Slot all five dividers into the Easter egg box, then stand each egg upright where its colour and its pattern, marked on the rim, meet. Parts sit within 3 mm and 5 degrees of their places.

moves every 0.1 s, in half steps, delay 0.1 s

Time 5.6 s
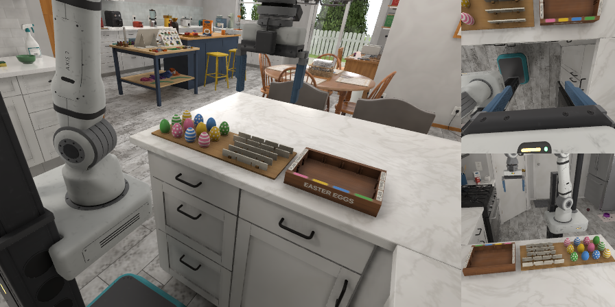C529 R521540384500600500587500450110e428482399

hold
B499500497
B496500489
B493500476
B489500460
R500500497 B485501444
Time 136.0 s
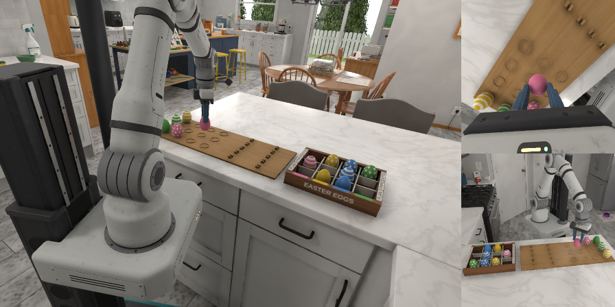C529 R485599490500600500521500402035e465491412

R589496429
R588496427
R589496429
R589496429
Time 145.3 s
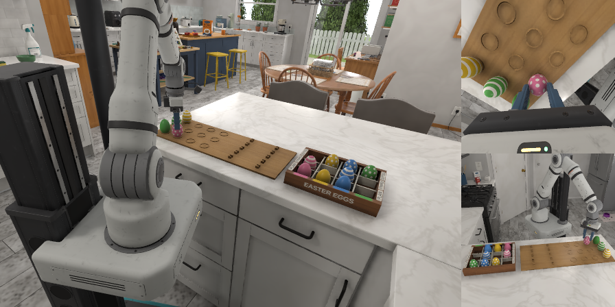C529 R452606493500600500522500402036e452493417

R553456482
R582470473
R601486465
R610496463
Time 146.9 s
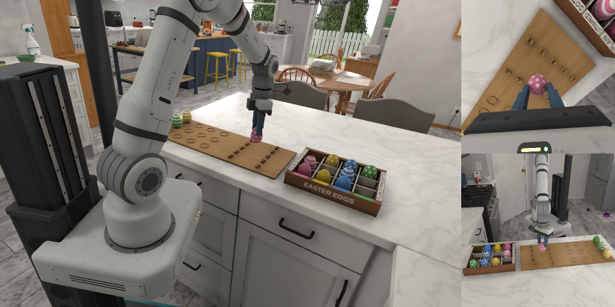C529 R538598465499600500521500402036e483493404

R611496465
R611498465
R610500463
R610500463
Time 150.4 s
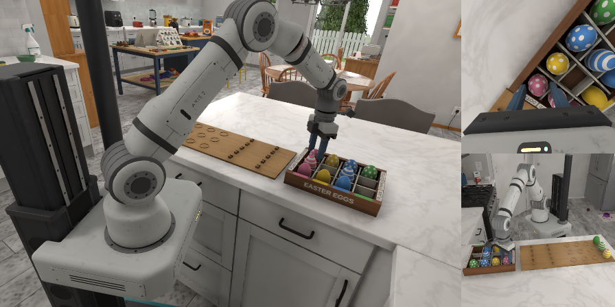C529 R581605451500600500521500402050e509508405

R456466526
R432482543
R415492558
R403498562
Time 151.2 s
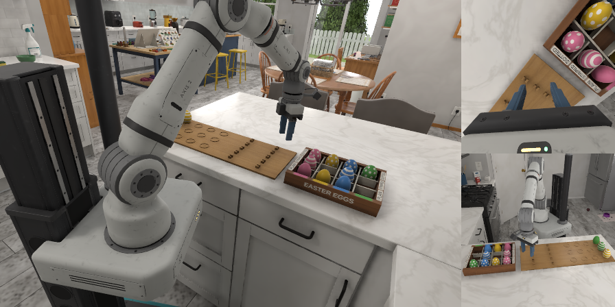C529 R551601470500600500521500402050e492499411

R402500563
R402500563
R403500565
R402498566
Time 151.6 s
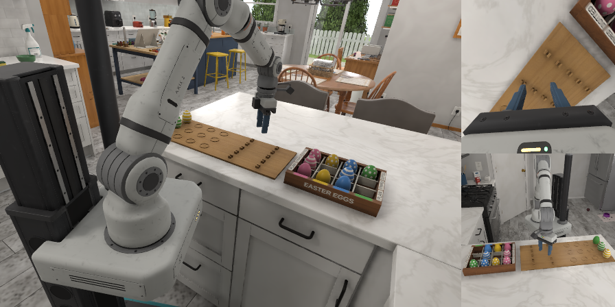C529 R531601483500600500521500402050e483498416

R403498565
R402498563
R402500563
R402500563
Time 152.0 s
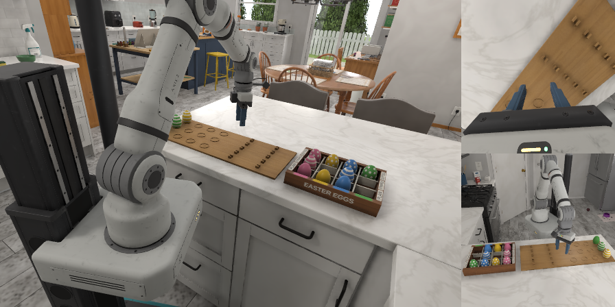C529 R510600497500600500521500402050e475499422

R403500565
R402500566502498499500
R402500566
R402500563
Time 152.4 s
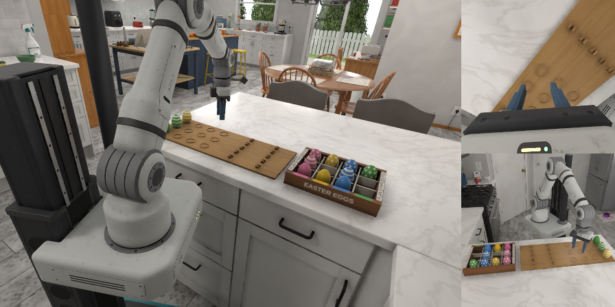C529 R490600510501600500522500402050e467503429

R402498563
R405500564
R406500562
R418500555
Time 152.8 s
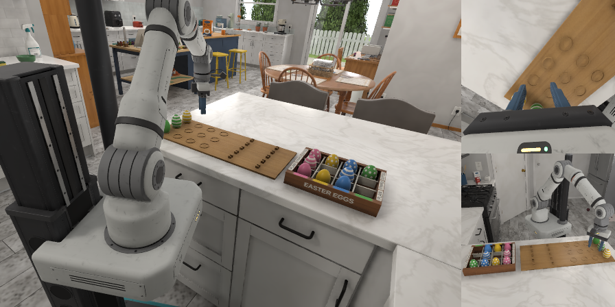C529 R470600523501600500522500402050e459508438

R431500545
R453500531
R470500520501500502500
R486498509
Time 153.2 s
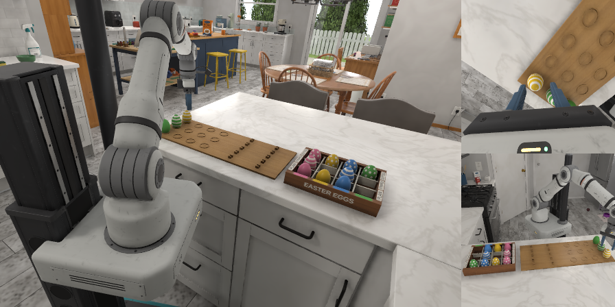C529 R457600531501600500522500402050e454513442

hold
R500500500
hold
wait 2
R502514499
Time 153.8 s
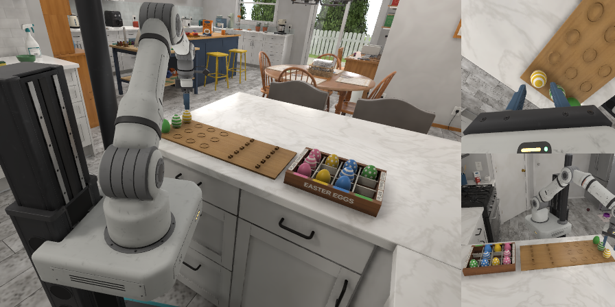C529 R456600532500600500522500402050e454513443

R502530499
R500540500
R500538500
R500528500
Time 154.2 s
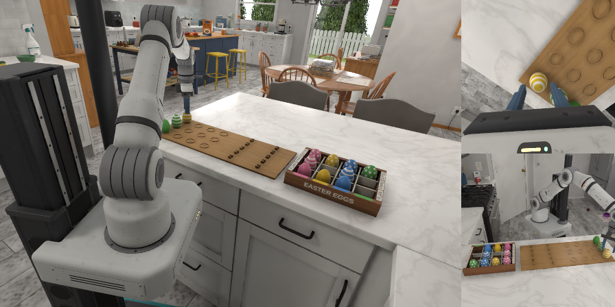C529 R456607532500600500522500402050e454515444

R500516500
R500508500
hold
hold
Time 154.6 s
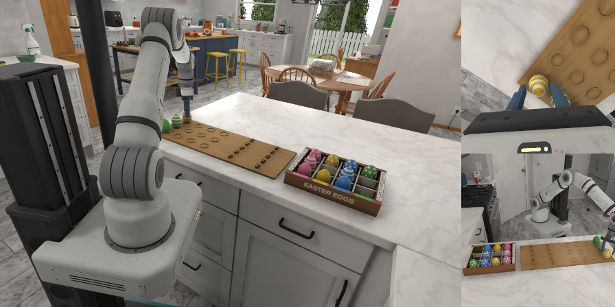C529 R456610532500600500522500402050e454516445

R502498499500500500484
hold
hold
R500500500
hold
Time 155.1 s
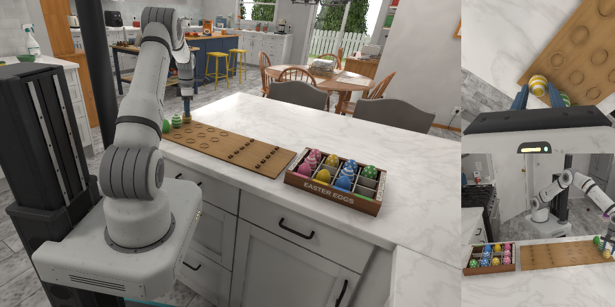C529 R456609532500600500522500402036e454516445

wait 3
R500482500
R503464497
R523452481
R547454463
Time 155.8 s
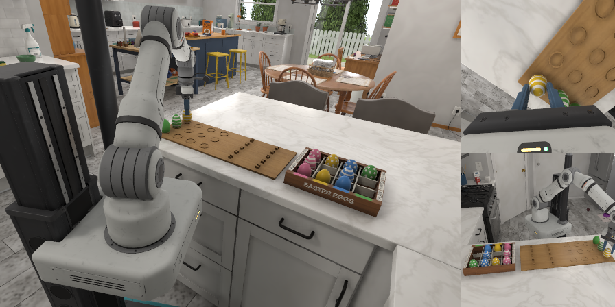C529 R457605531500600500522500402036e455513442

R572466443
R586480431
R592490426
R594492425
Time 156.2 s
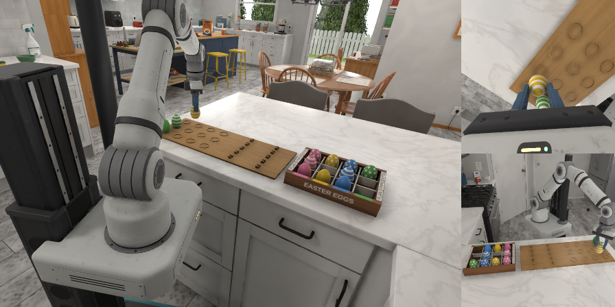C529 R472599519500600501522501402036e462504432

R594492425
R594490425
R592490426
R593490428
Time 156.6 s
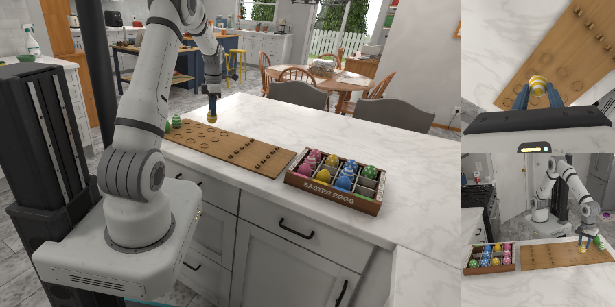C529 R491597504500600501522501402036e469498422

R593492428
R594492425
R592492426
R592490426
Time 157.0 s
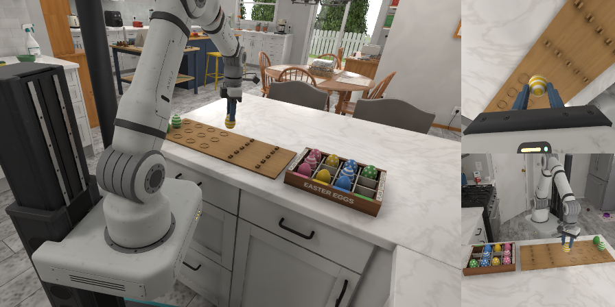C529 R510596489500600501522501402036e475494413

R593490428
R592492426
R592492426
R592490426
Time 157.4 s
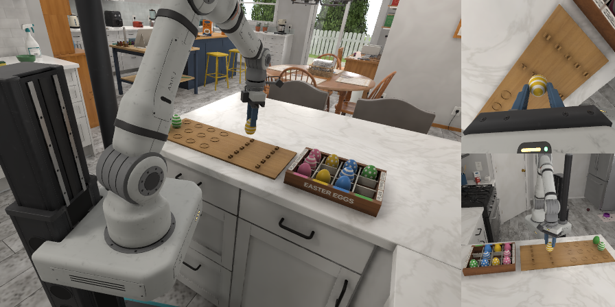C529 R529594474500600501522501402036e481493406

R595490426
R595492426
R593494428
R593494428
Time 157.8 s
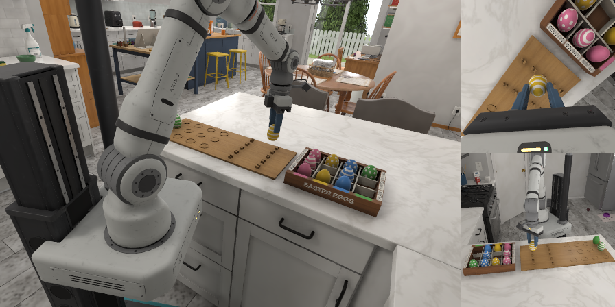C529 R549593459500600501522501402036e488494401

R593494428
R592498426
R592500426
R590500427
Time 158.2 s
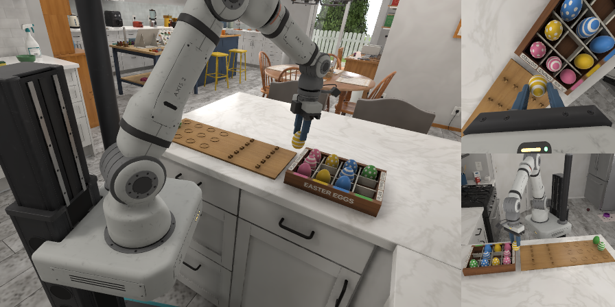C529 R568592444500600501522501402036e497496397

R580500436
R564498449
R546498464
R529500479
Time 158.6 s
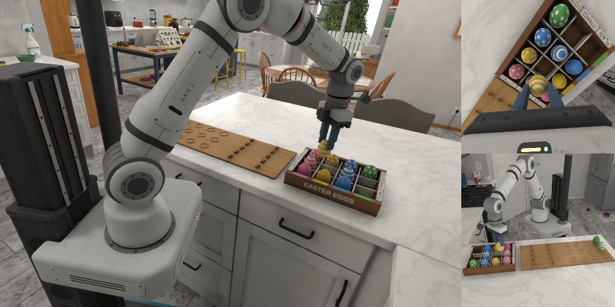C529 R583592432500600501522501402036e505500394

R514500488
hold
hold
hold
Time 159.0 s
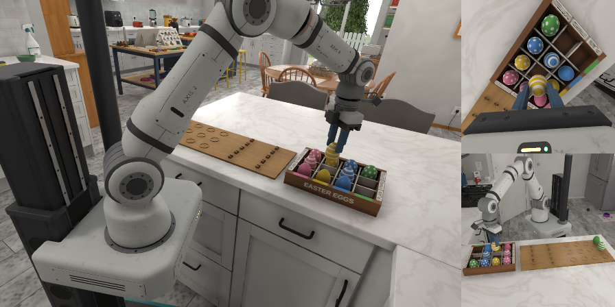C529 R586592430500600500522500402036e506501393

hold
R500516500
R500534500498502501500
R500554500
R500560500500500500500
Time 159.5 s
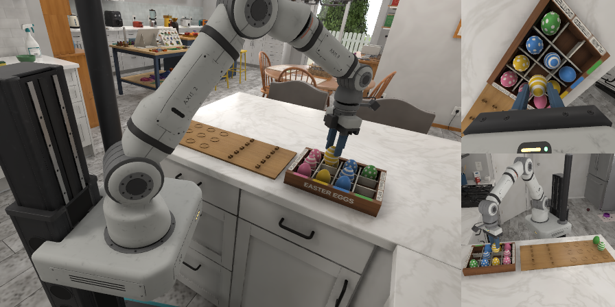C529 R586598430500600500521500402036e508502394

R499554498
R499540498
R500526500
R500518500
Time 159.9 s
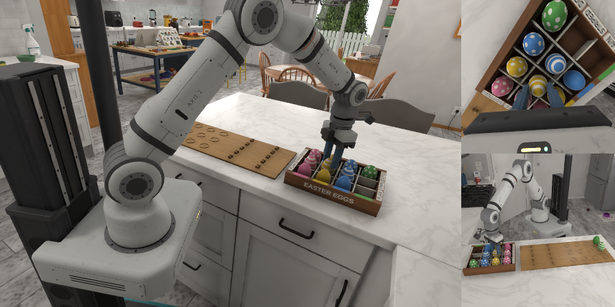C529 R586607430500600500521500402036e511505395

R500510500
R500506500500500500514
hold
hold
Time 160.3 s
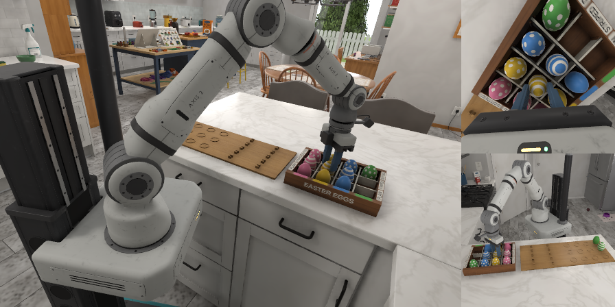C529 R586609430500600500521500402049e512505396

hold
hold
hold
R500478500
R496460501
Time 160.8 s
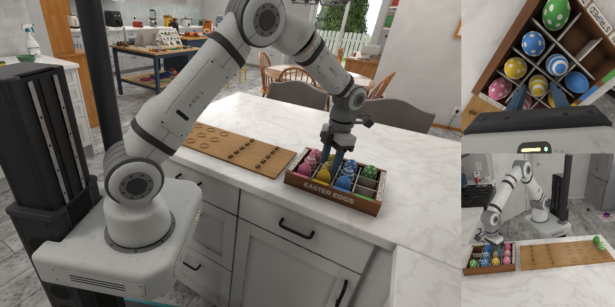C529 R586608430500600500521500402050e511505396

R477456514
R453468528
R429482546
R411492556
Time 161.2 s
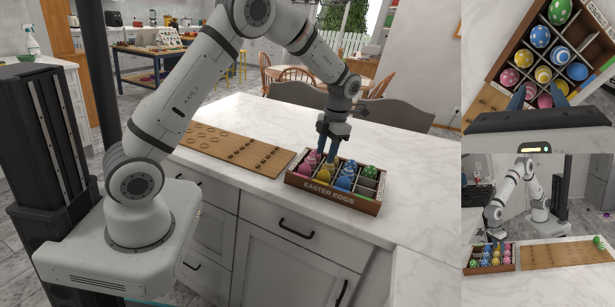C529 R578601435500600500521500402050e504500396

R401498562
R399500563
R399500563
R399500563
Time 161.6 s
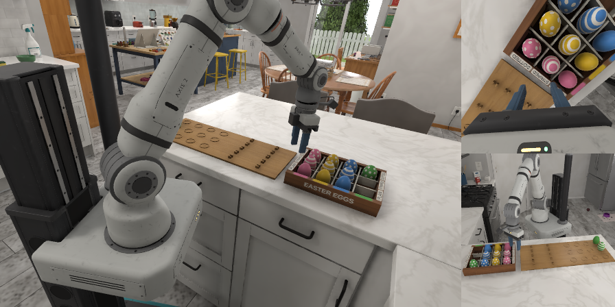C529 R558601448501600500521500402050e493495399

R399500563
R399500563
R399498563
R399500563
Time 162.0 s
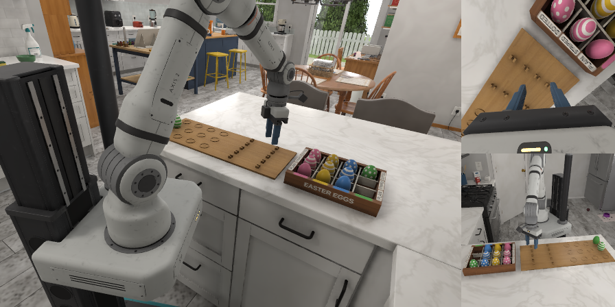C529 R534600462501600500521500402050e483492403

R399500563
R400500565
R400498565
R399500563
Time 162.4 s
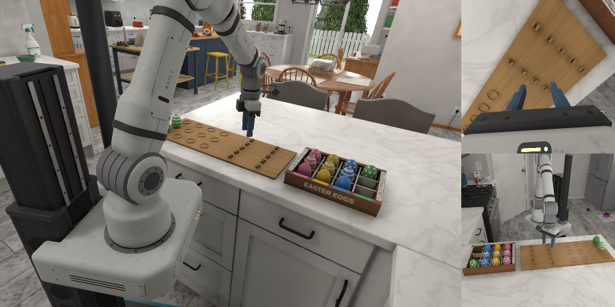C529 R516601474501600500521500402050e475491407

R399500563
R399500563
R400500565
R400500565
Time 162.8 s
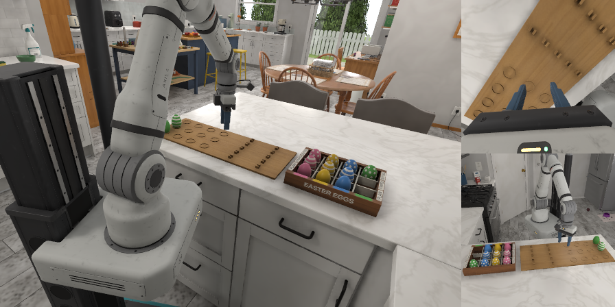C529 R493601488500600500521500402050e468492412

R400500565
R399500566
R399498566
R399500563
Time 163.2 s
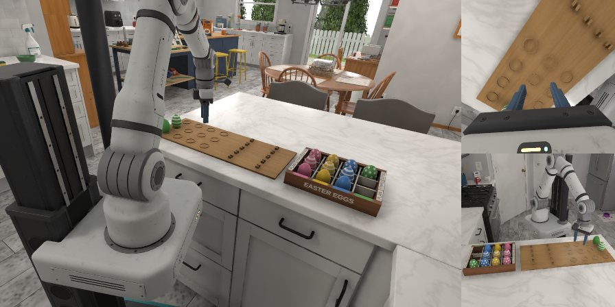C529 R474601500500600500521500402050e461496420

R401500562
R403500562
R414500556
R429500546
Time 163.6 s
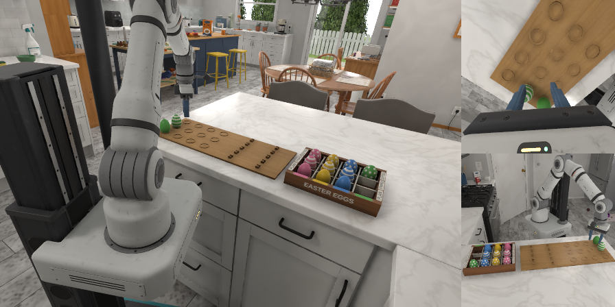C529 R455601512500600500521499402050e453501429

R450500531
R468500518
R486500509
hold
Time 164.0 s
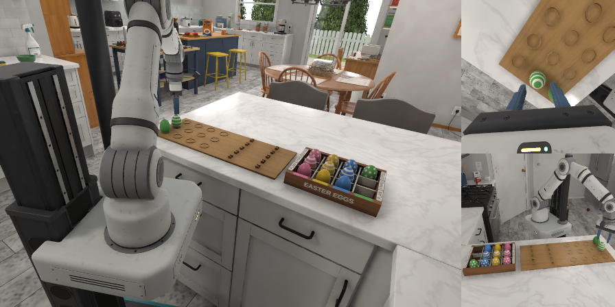C529 R447601517500600500521500402050e450503432

hold
hold
hold
R500514500
R500528500
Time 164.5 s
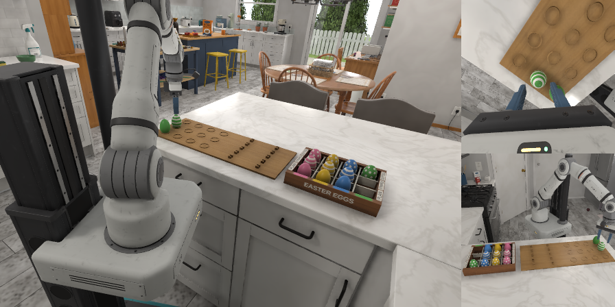C529 R447602517500600500521500402050e450503432

R500538500
R501534502
R502526499
R502518499
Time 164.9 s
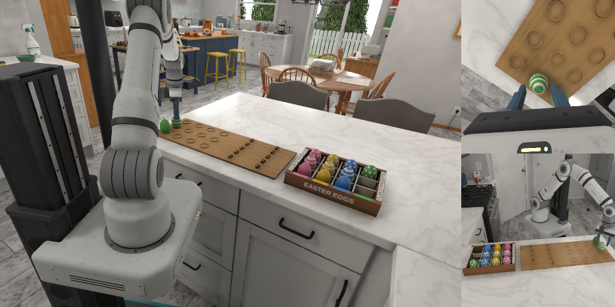C529 R447608517500600500521500402050e450506435

R500508500
hold
hold
R500500500500500500484
hold
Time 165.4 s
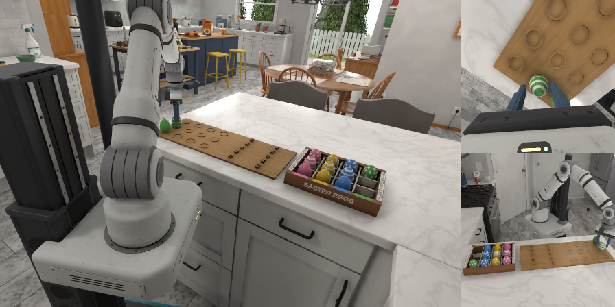C529 R447610517500600500521500402048e450506435

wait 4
R500498500500500500497
hold
hold
hold
